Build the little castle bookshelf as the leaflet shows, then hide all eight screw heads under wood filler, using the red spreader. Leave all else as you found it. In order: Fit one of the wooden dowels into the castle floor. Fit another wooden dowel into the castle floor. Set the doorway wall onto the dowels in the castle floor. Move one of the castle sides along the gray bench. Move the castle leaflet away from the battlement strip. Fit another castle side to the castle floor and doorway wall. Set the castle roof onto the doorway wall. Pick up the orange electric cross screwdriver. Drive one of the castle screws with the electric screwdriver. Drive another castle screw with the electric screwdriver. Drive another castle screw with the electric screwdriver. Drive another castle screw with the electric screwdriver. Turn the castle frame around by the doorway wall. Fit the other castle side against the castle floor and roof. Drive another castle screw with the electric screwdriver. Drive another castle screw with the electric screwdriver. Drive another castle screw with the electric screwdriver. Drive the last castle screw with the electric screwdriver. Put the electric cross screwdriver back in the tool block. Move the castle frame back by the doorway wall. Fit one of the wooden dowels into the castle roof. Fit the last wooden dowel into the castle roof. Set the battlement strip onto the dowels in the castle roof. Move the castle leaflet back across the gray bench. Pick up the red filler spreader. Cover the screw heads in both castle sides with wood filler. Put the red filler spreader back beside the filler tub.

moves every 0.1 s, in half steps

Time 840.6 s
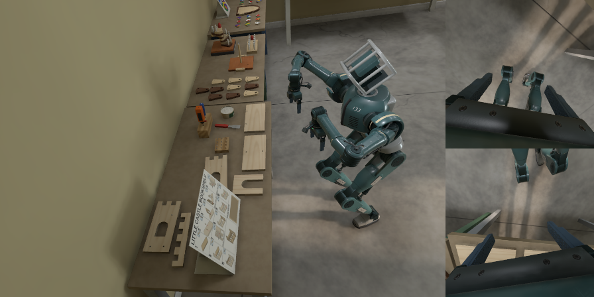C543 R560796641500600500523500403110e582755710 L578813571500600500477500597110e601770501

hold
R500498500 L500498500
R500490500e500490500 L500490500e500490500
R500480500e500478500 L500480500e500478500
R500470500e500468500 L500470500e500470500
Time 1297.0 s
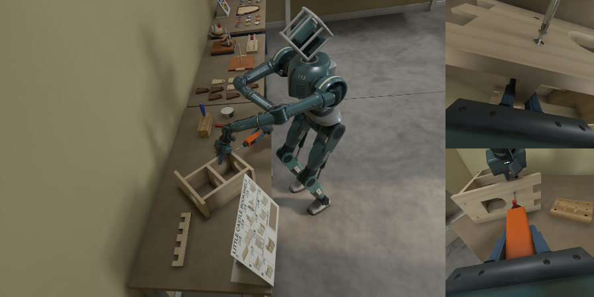C543 R488818602427544448441498581042e480764679 L435819562459586471559501419018e528748565

R488496492
L507504503
R488496492
hold
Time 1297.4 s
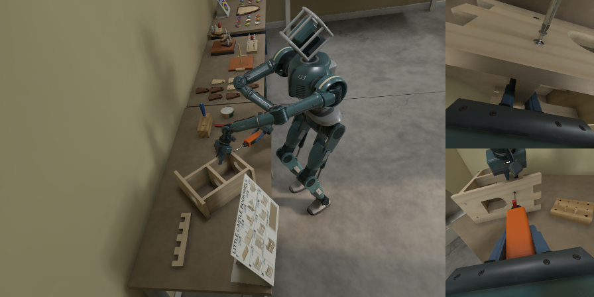C543 R488818602427544448441498581042e480764679 L435819562459586471559501419018e528748565

R486496492
hold
hold
R488498492
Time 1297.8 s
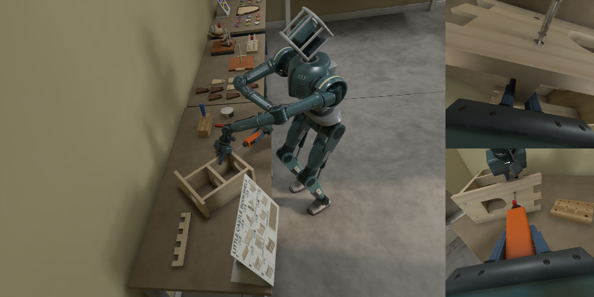C543 R488818602427544448441498581042e480764679 L435819562459586471559501419018e528748565

R488498492
hold
hold
hold
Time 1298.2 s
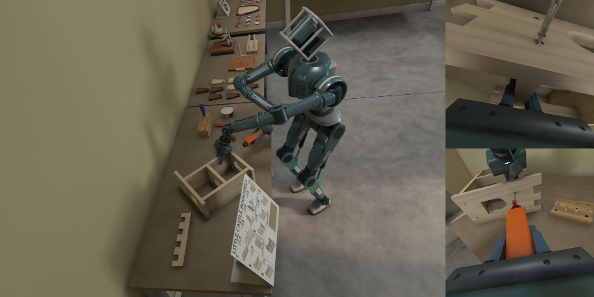C543 R488818602427544448441498581042e480764679 L435819562459586471559501419018e528748565

hold
hold
hold
hold
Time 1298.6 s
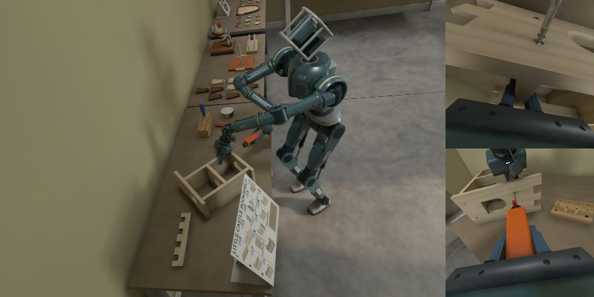C543 R488818601427544448441498581042e480764679 L435819562459586471559501419018e528748565

R489498494
R488498492
R488498492498500500500
R486498492
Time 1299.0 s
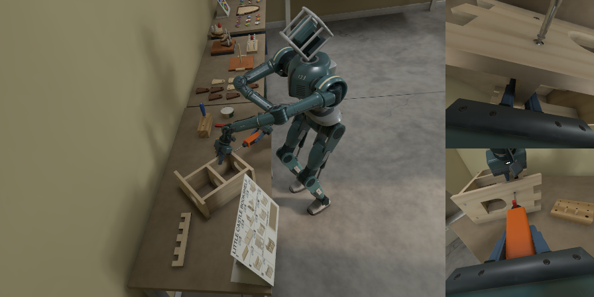C543 R488818601427544448441498581042e480764679 L435819562459586471559501419018e528748565

hold
hold
hold
R488496492
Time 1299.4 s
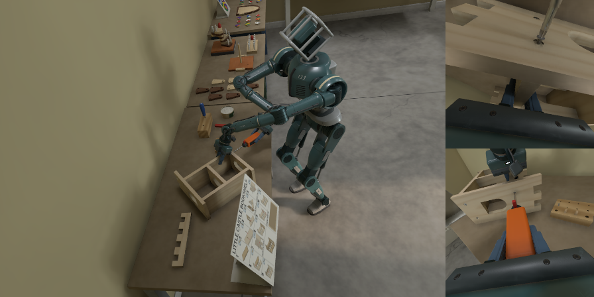C543 R487818601427544448441498581042e480764679 L435819562459586471559501419018e528748565

hold
hold
R488498492
hold
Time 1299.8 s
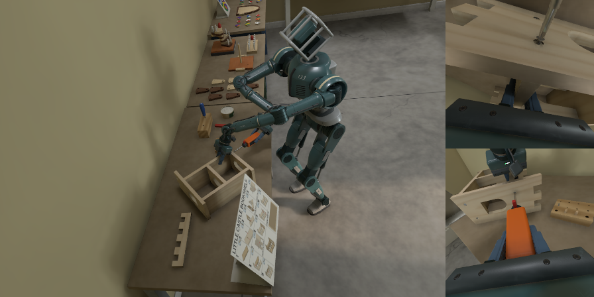C543 R487818601427544448441498581042e480764679 L435819562459586471559501419018e528748565

R488498492
hold
hold
R486498492
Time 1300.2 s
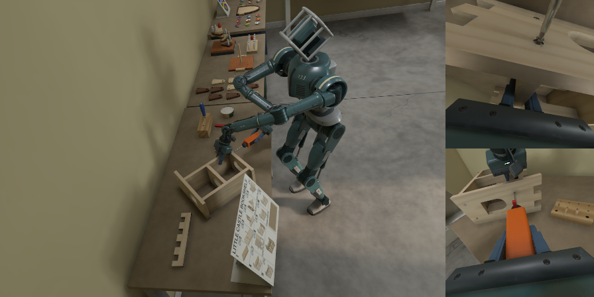C543 R487818601427544448441498581042e480764679 L435819562459586471559501419018e528748565

hold
hold
hold
R488496492
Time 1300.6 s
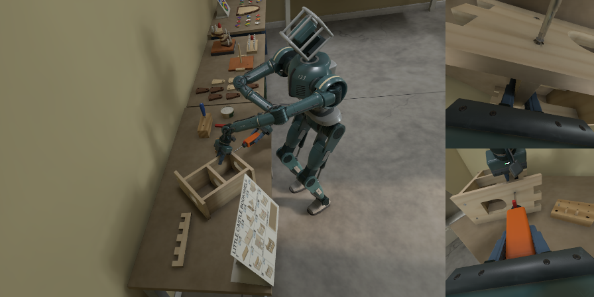C543 R487818601427544448441498581042e480764679 L435819562459586471559501419018e528748565

hold
hold
R486498492
hold
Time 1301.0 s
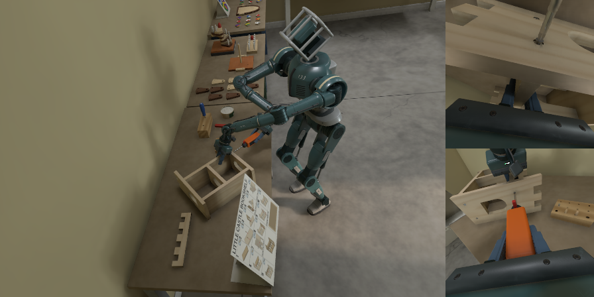C543 R487818601427544448441498581042e480764679 L435819562459586471559501419018e528748565

hold
hold
hold
hold
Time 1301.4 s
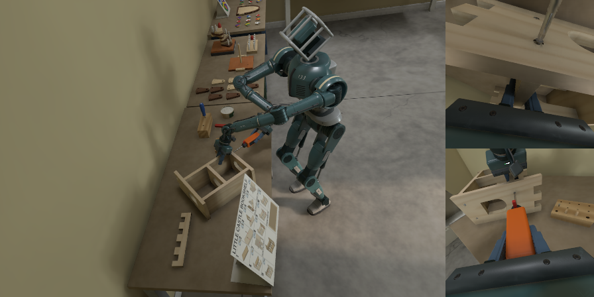C543 R487818601427544448441498581042e480764679 L435819562459586471559501419018e528748565

R486496490
hold
hold
hold
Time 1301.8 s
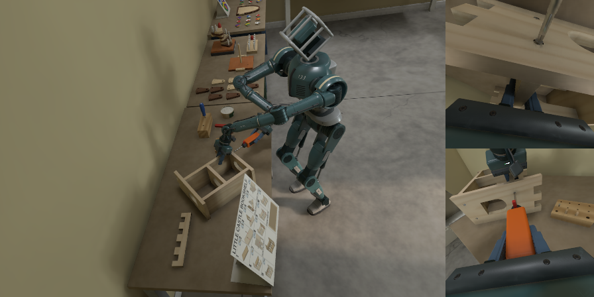C543 R487818601427544448441498581042e480764679 L435819562459586471559501419018e528748565

hold
hold
hold
hold
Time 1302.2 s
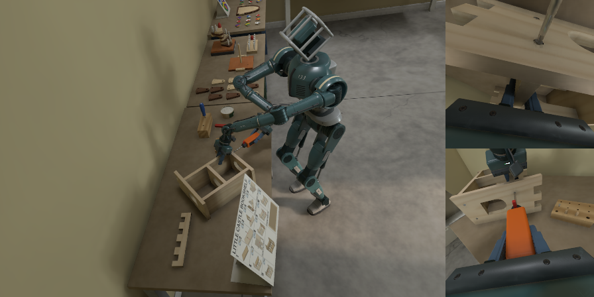C543 R487818601427544448441498581042e480764679 L435819562459586471559501419018e528748565

R486498492
hold
hold
hold
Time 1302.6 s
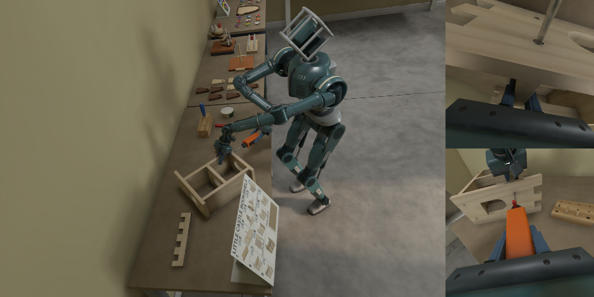C543 R486818601427544448441498581042e480764679 L435819562459586471559501419018e528748565

hold
R486496490
hold
hold
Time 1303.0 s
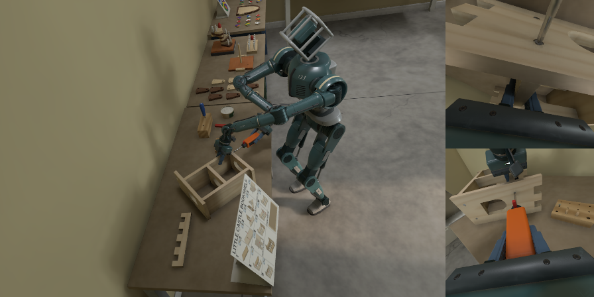C543 R486818600427544448441498581042e480764679 L435819562459586471559501419018e528748565

hold
hold
R486498492
hold
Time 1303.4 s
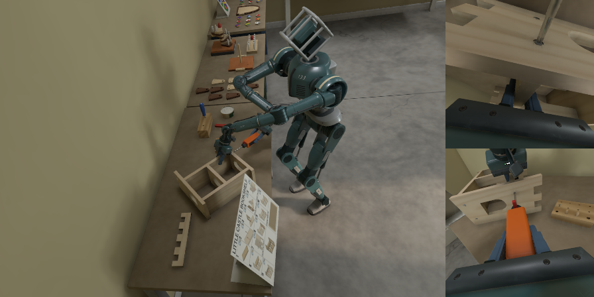C543 R486818600427544448441498581042e480764679 L435819562459586471559501419018e528748565

hold
R486498490
hold
hold
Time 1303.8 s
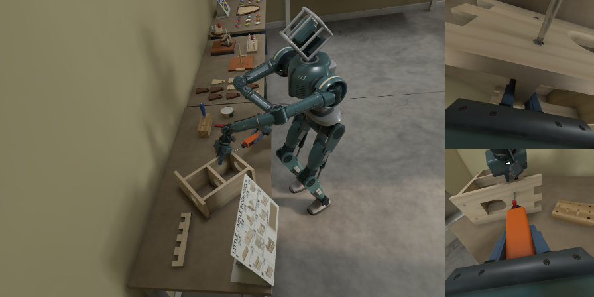C543 R486818600427544448441498581042e480764679 L435819562459586471559501419018e528748565

hold
R485496492
hold
hold
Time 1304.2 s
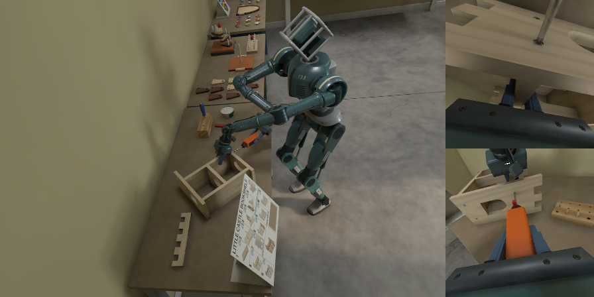C543 R486818600427544448441498581042e480764679 L435819562459586471559501419018e528748565

hold
hold
hold
hold
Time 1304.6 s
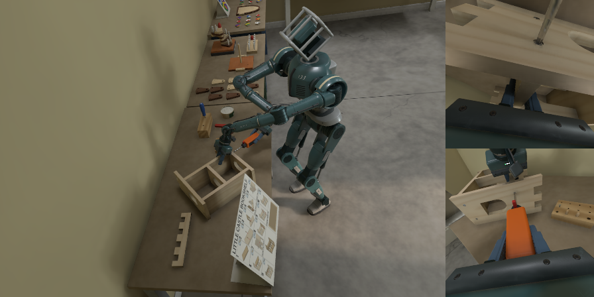C543 R486818600427544448441498581042e480764679 L435819562459586471559501419018e528748565

R486498490
Re498490498
hold
hold
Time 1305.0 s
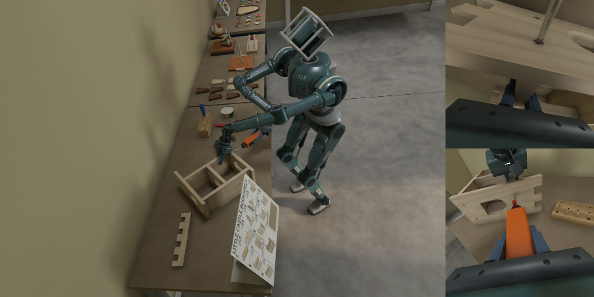C543 R486818600427544448441497581042e480763678 L435819562459586471559501419018e528748565

L507504507
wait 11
R484498491
hold
hold
hold
hold
hold
R486496492
R489496494 L505502507
R491498495 L505502505
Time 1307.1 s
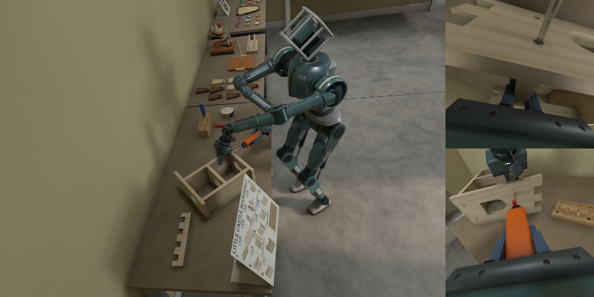C543 R486818600427544448441497581042e480763679 L435819562459586471559501419018e528748565

R498498500 L503500504
R505498507
R514498512 L500500502
R516498513
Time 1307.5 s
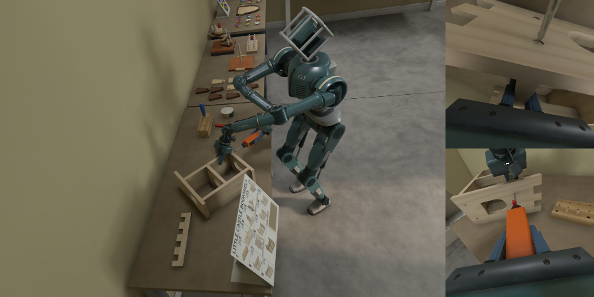C543 R487818601427544448441498581042e480763679 L435819562459586471559501419018e528748565

R518498511
hold
hold
hold
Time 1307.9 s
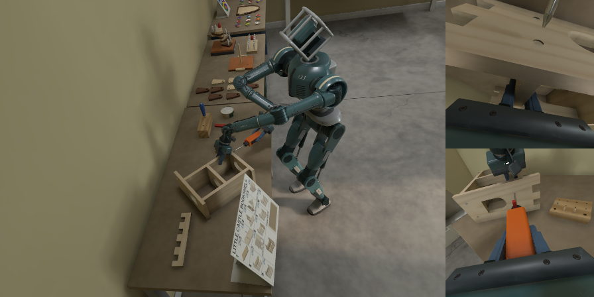C543 R489818603427544448441498581042e480764679 L435819562459586471559501419018e528748565

R518496513500502498500
R532492523497504496500
R530482519494510487500
R514470508490520479500
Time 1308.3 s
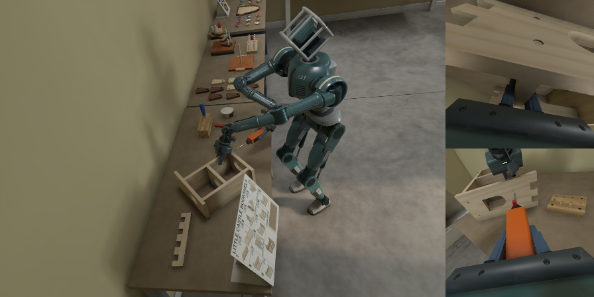C543 R494816606427547450444503583042e481766679 L435819562459586471559501419018e528748565

R503462504490524475500
R498462502489524473500
R493462505489524473500
R489464506489524473500
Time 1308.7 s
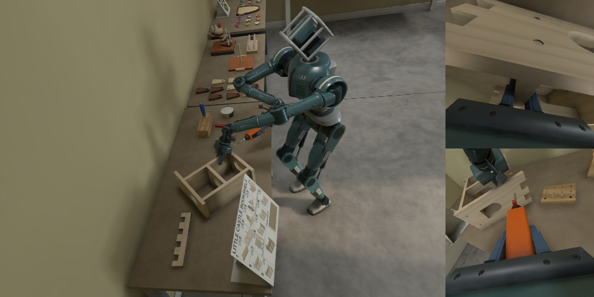C543 R494809607429558459462518591042e480767681 L435819562459586471559501419018e528748565

R483462507487524474500
R477460510487524474500
R474460515489524473500
R470460517490524475500e493486528
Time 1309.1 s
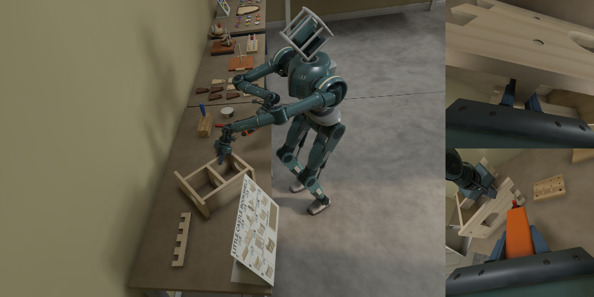C543 R490801609436569466485532594042e479766687 L435819562459586471559501419018e528748565

R467460518490524475500e493484530
R463458521489524473500e494488536
R459458523487526474500e495490539
R458458525488526476500e496488537
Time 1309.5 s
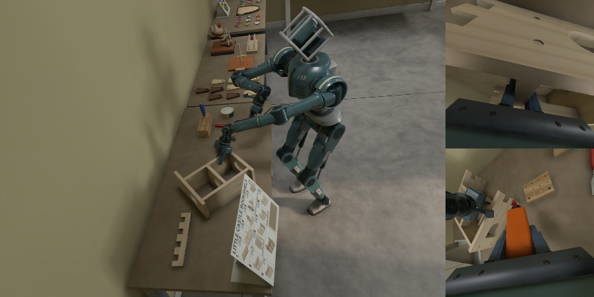C543 R482792613445579471509540591042e478763694 L435819562459586471559501419018e528748565

R455460524490524475500e497486533
R453462524489524473500
R451464524489524473500
R451466523489524473500
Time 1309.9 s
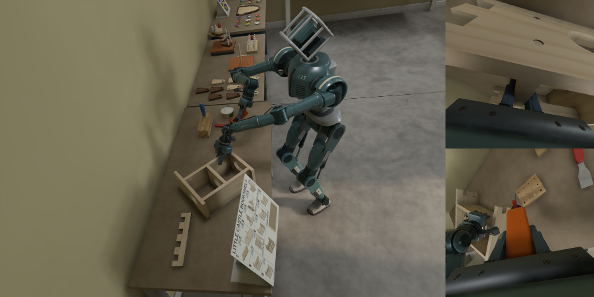C543 R472784618457586474534543584042e478761701 L435819562459586471559501419018e528748565

R449468521489524473500
R448472519489524473500
R450476515490524475500
R453480510490524475500
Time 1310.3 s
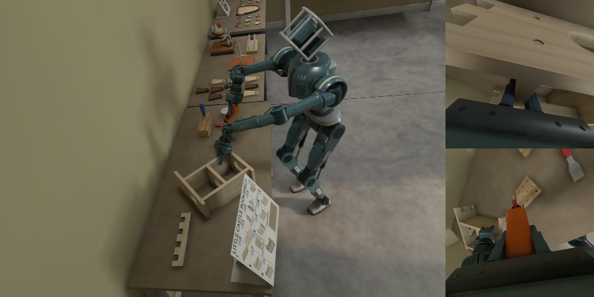C543 R461778622471592473557539572042e478759705 L435819562459586471559501419018e528748565

R454486504490524475500
R455490499489524473500
R458494493489526473500
R460500489489526473500
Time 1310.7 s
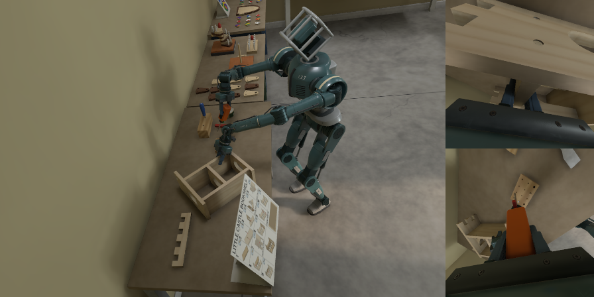C543 R451776622485594470576531557042e477759703 L435819562459586471559501419018e528748565

R461506484490524475500
R464512480489524473500
R467518475489524473500
R469522471489524473500
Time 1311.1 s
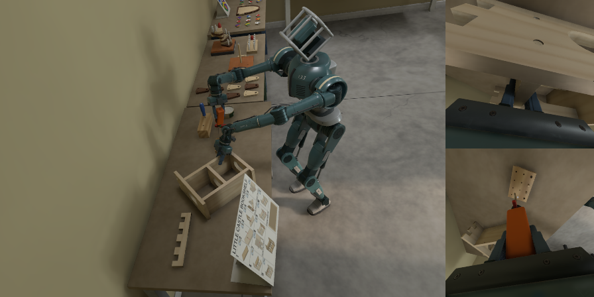C543 R443779618498593464590517540042e477760697 L435819562459586471559501419018e528748565

R472526468490524475500
R474528468490522477500
R482522475493516483500
R489512484496512489500
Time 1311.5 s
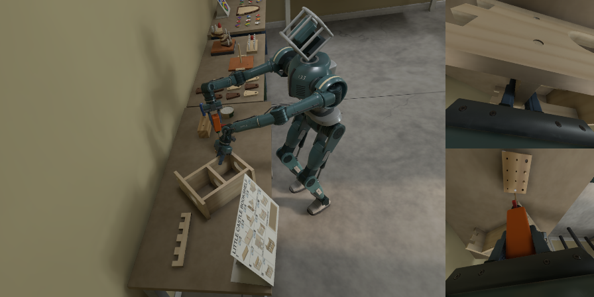C543 R438785611508590458597503525042e478761689 L435819562459586471559501419018e528748565

R495504493
hold
hold
hold
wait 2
